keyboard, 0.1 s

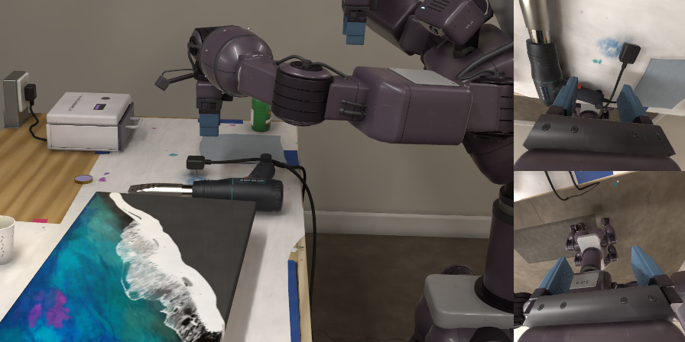R 227 394 1904, 0 100 0, 2 0 100, 94. L -84 560 1728, 0 100 0, 1 0 100, 64. Camera 1559, 1 36 93, 100 -3 0

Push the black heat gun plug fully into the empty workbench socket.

L> a11 f14 w13
